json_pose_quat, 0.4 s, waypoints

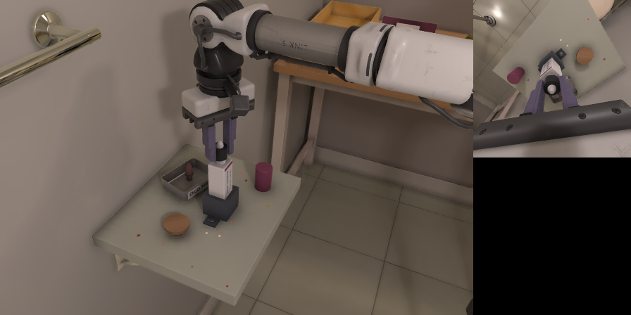R 706 -494 145, 0 0 -100, 100 4 0, 26. Camera 1015 13 571, -45 -66 -60, -83 55 2
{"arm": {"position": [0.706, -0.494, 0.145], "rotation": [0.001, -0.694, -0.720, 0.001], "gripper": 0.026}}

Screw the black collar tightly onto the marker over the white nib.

{"arm": {"position": [0.705, -0.494, 0.143], "rotation": [0.001, -0.688, -0.726, 0.001], "gripper": 0.000}}
